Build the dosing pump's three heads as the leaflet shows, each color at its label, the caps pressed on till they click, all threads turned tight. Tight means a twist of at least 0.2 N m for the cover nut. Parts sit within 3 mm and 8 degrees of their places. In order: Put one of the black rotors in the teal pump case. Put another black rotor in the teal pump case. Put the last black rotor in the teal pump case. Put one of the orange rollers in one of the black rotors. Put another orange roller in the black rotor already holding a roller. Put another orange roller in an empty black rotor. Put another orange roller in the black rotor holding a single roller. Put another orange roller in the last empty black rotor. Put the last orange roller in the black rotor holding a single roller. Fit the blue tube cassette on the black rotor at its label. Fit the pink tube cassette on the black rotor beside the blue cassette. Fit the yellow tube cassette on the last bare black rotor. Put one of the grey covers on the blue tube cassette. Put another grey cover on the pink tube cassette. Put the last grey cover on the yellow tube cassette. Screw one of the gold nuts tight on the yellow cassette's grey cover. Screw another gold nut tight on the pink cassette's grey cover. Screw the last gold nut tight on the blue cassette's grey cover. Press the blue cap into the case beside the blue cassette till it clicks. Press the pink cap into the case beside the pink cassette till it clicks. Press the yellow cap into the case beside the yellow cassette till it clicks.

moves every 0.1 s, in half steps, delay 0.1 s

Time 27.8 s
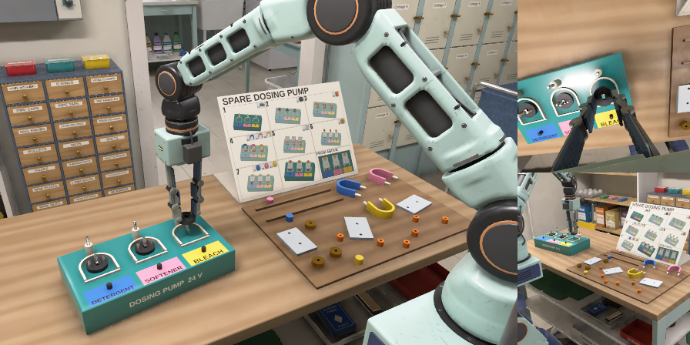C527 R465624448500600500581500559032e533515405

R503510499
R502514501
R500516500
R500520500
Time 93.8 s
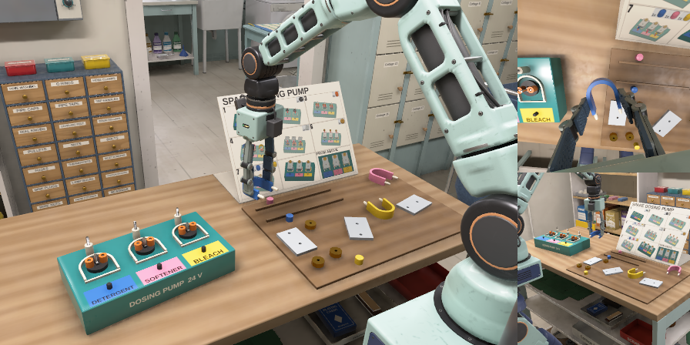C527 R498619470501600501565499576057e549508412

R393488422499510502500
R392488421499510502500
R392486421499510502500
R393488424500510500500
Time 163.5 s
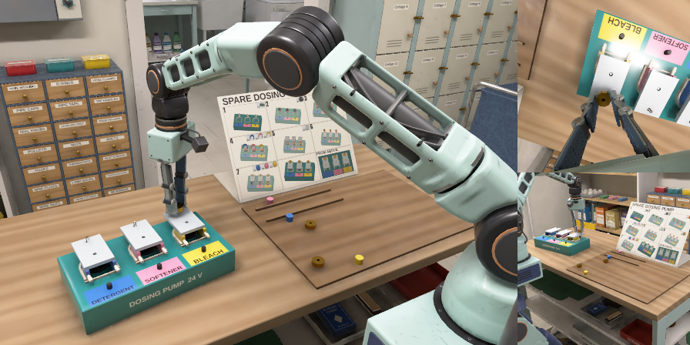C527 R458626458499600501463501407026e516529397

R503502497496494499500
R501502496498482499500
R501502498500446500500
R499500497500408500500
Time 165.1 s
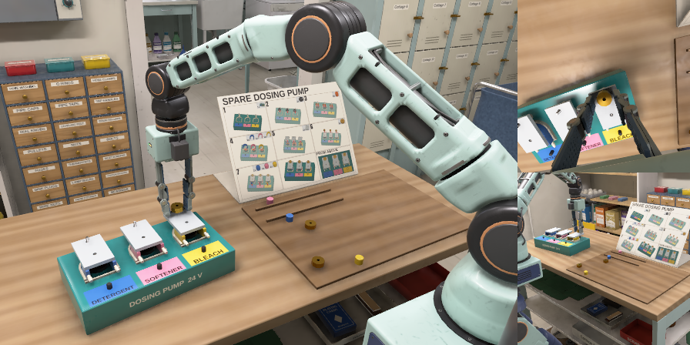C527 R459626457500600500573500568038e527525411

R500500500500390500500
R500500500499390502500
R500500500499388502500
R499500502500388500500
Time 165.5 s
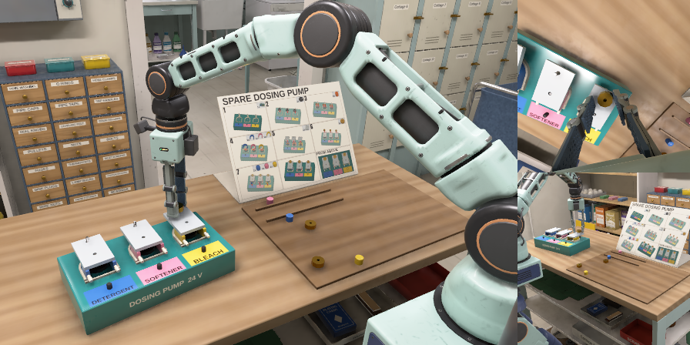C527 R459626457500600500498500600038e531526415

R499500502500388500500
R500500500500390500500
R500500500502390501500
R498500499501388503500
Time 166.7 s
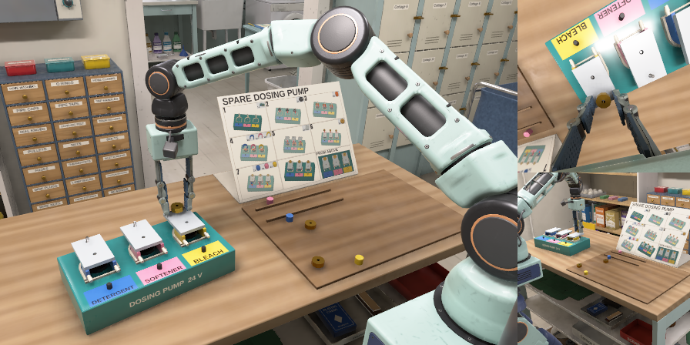C527 R459626457500600500408500460038e537531425

R500502500500504500478
R500500500500516500500
R500500500500554500500
R496500499499592502500
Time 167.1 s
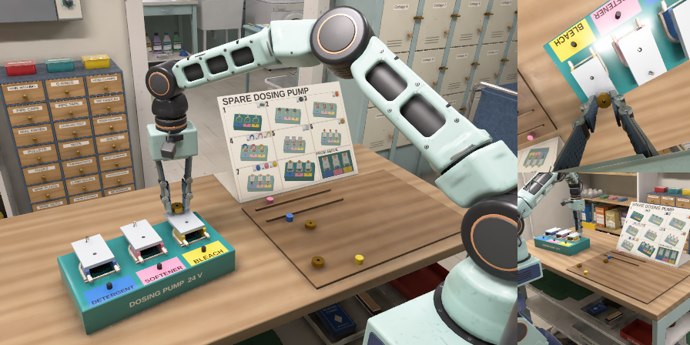C527 R459626458500600500402500478027e536530424

R496500501500608500500
R496500501500610500500
R497500501500610500500
R497500501500610500500
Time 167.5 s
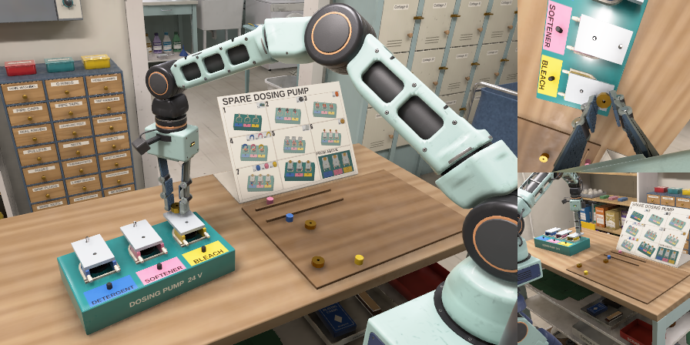C527 R459626458500600500417500556026e533529420

R497500503500612500500
R497500503500612500500
R497500503500612500500
R499500504500612500500e487498487
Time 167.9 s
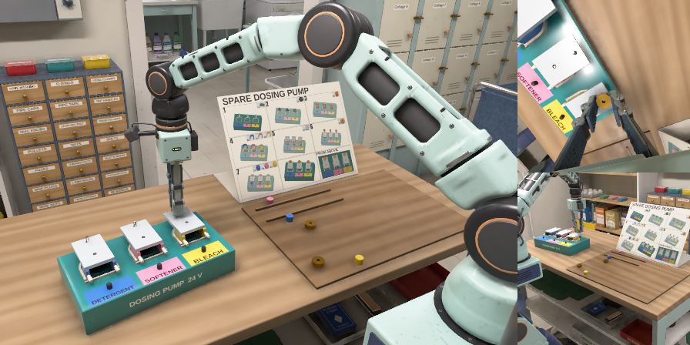C527 R458626458500600500487500599026e530527416

R499500504498610499500
R499500504498612499500
R501500504500612500500
R501502504500610500500
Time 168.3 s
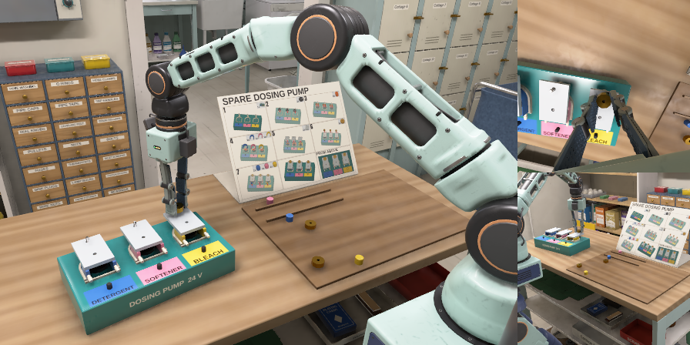C527 R458626458500600500565500576026e528527412

R501502503500610500500
R501502503501612498500
R501502503501612498500
R501502503501612498500
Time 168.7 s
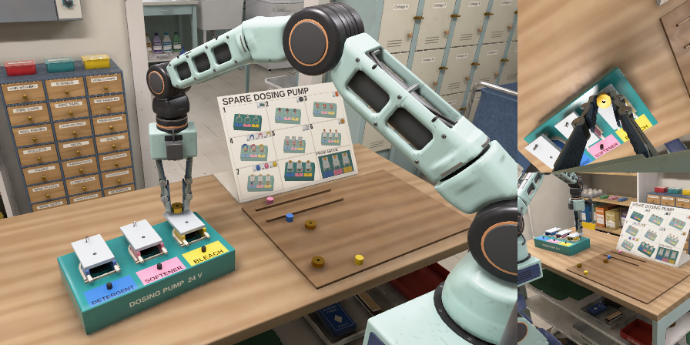C527 R459626458499600500600501503026e525526408

R502502501501612498500
R502502501501612498500
R502502501499612497500
R502502501499610497500
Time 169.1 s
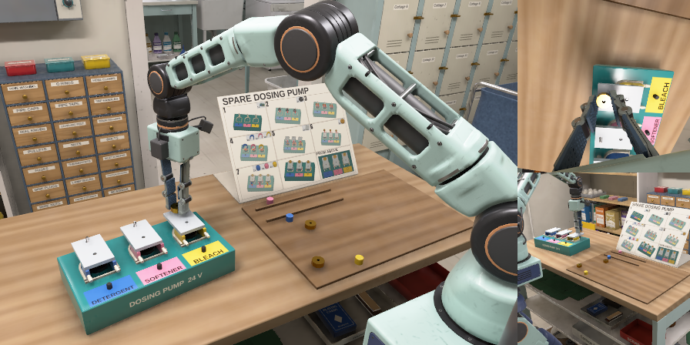C527 R459626458499600500569501427026e521526404

R502502501499610497500
R502502501499612497500
R500502500499612497500
R500502500501604498500
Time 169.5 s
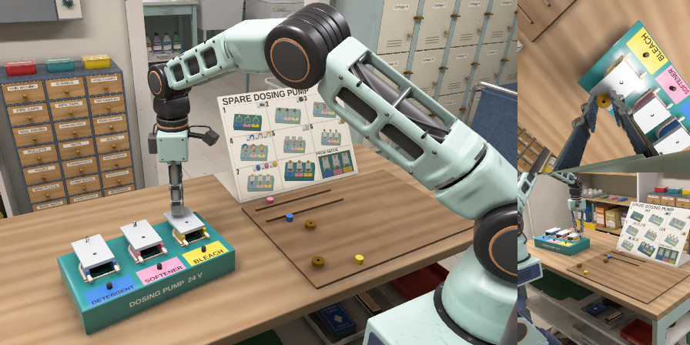C527 R459626458500600500492500400026e518528399

R500502500501566498500
hold
hold
R500502500500500500500
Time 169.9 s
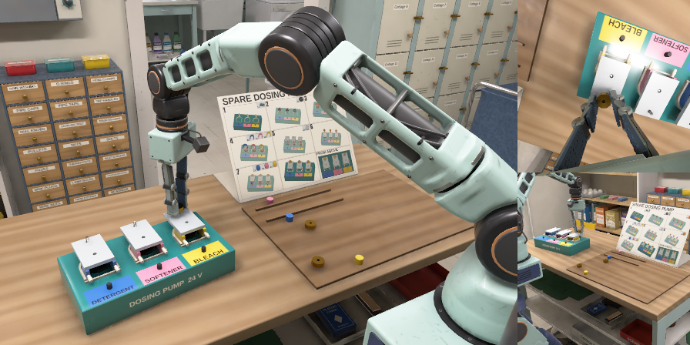C527 R459626457500600500464500407026e517529398

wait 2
R500502500500494500512
R500502500500484500500
R500500500500448500500
R500498500500408500500
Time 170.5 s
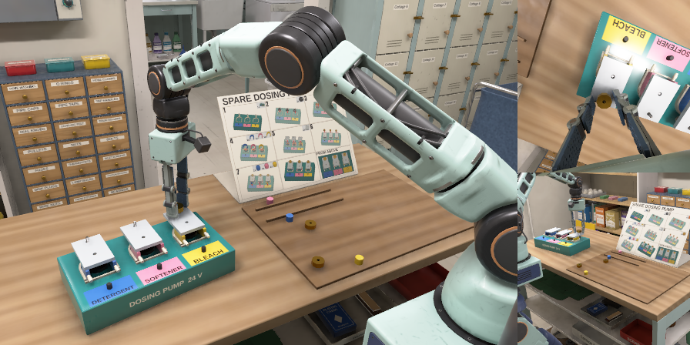C527 R459627457500600500481500402038e517528399

R499498502500392500500
R497500501500388500500
R497500501499388502500
R499500502499390502500
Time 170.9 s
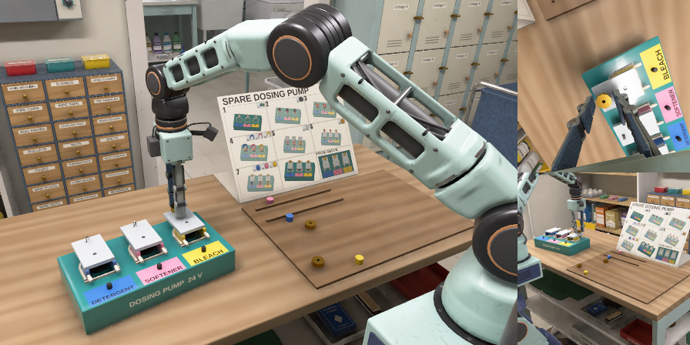C527 R458627458500600500560500420038e521527403

R500500500500390500500
R500500500500388500500
R500500500500390500500
R500500500499388502500
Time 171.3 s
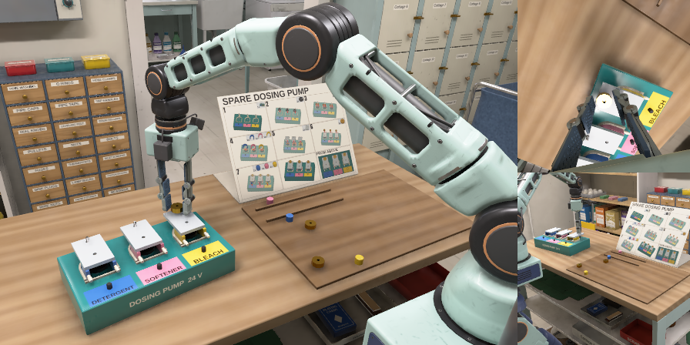C527 R458627458500600500600500490038e524527407

R499500497499388502500
R498500499500390500500
R498500499500388500500
R500500500500390500500
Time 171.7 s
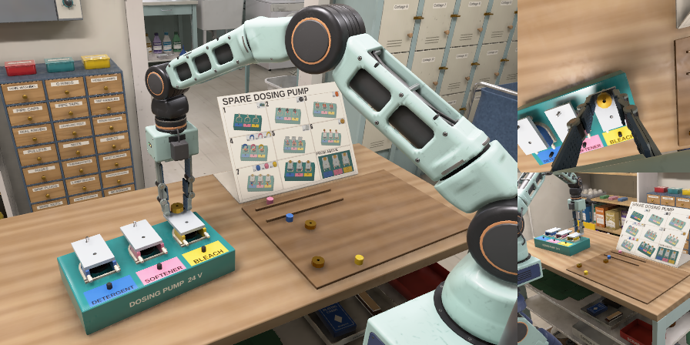C527 R458627458500600500573500568038e527527412

R503500499500390500500
R501500498500388500500
R500500500499388502500
R500500500499388502500
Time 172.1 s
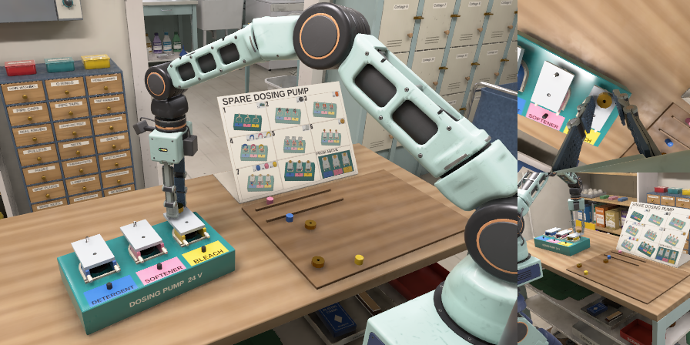C527 R458627458500600500498500600038e530527416

R500500500500388500500
R501500498500388500500
R500500500500390500500
R502500501502388501500
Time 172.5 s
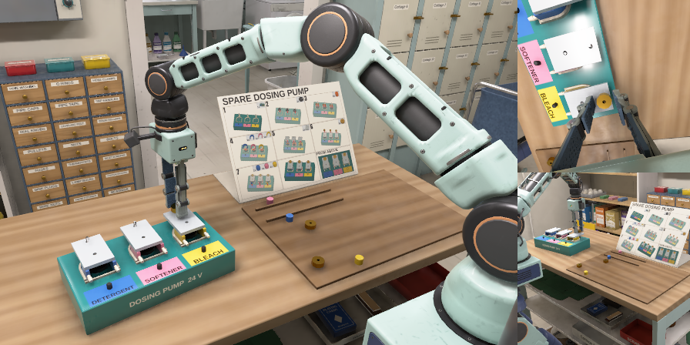C527 R459627458500600500424500565038e533529420

R500500500499388502500
R500500500500390500500
R499500502500390500500
R498500499499396502500
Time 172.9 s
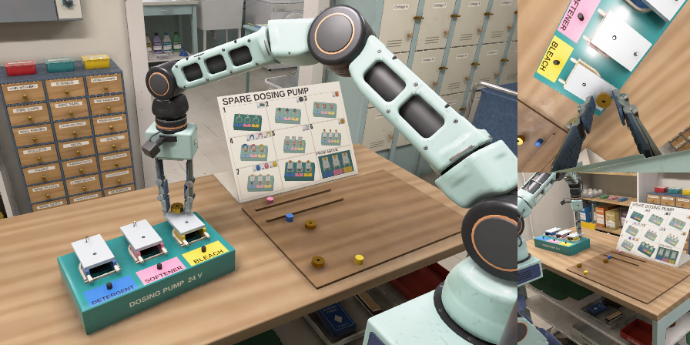C527 R458627458500600500401500487038e536531424

R500500500499436502500
hold
R500500500500498500500
hold
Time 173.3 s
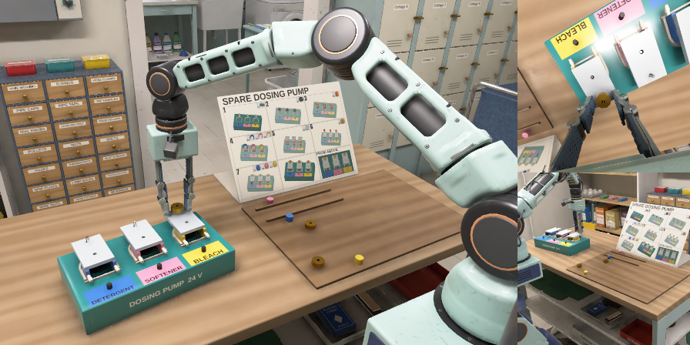C527 R459627458500600500409500460038e537532426

R500500500500502500478
R498500499500506500500
R498500499500516500500
R498500499500552500500
R498500499500590500500
